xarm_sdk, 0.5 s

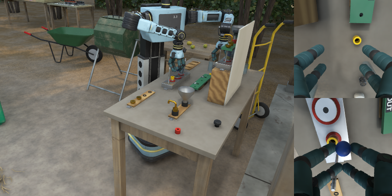R 381 -124 958, 0 0 -100, 96 28 0, 20, tips 19 -17 131, 19 18 131, -19 6 127, -19 -8 128. L 403 251 976, 0 -1 -100, -90 -44 0, 60, tips 19 38 131, 19 -38 131, -19 -38 131, -19 37 131. Base. Camera 1504 -1045 1481, -75 47 -46, 52 85 3
right.set_servo_cartesian([381.1, -123.9, 957.7, 179.8, 0.3, 106.5])
right.set_gripper_position(150)
right.move_thumb(18.5, -17.4, 130.8)
right.move_index(18.6, 18.4, 130.8)
right.move_middle(-18.6, 5.7, 126.9)
right.move_ring(-18.6, -8.3, 127.7)
left.set_servo_cartesian([403.5, 251.5, 976.4, 179.8, -0.8, -64.0])
left.set_gripper_position(455)
left.move_thumb(18.6, 38.3, 131.0)
left.move_index(18.6, -37.7, 131.1)
left.move_middle(-18.6, -37.9, 131.2)
left.move_ring(-18.6, 37.4, 130.9)
base.move(0.0, 0.0, 0.0)

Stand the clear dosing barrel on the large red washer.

right.set_servo_cartesian([365.4, -141.1, 932.0, 180.0, 0.1, 115.5])
right.set_gripper_position(38)
right.move_thumb(18.5, -9.5, 128.3)
right.move_index(18.6, 5.3, 126.3)
right.move_middle(-18.6, 4.4, 126.0)
right.move_ring(-18.6, -7.4, 126.6)
left.set_servo_cartesian([421.8, 420.2, 978.3, 179.9, -0.2, -38.4])
left.set_gripper_position(459)
left.move_thumb(18.6, 38.5, 131.0)
left.move_index(18.6, -38.0, 131.1)
left.move_middle(-18.6, -38.4, 131.1)
left.move_ring(-18.6, 37.7, 130.9)
base.move(0.1, 0.0, 0.0)
